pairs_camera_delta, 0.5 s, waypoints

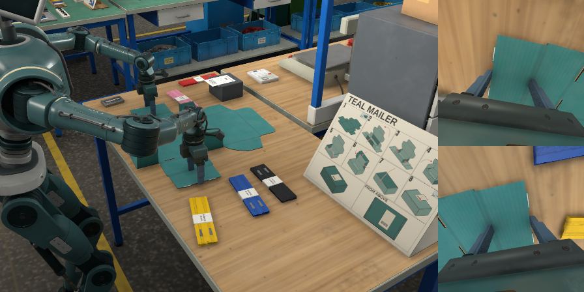R -76 90 1427, 2 86 50, 41 45 -79, 77. L -288 -157 1827, 1 84 54, 41 49 -77, 78. Base. Camera 849, -1 -85 -53

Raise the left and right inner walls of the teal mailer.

R: position x=-6 y=-23 z=+2 rotation rx=-13.0 ry=+3.0 rz=-5.2 grip=-2 | L: position x=+6 y=-8 z=-23 rotation rx=+13.2 ry=-3.4 rz=+5.0 grip=-3 | base forward=+0 left=+0 turn_left=+0.0
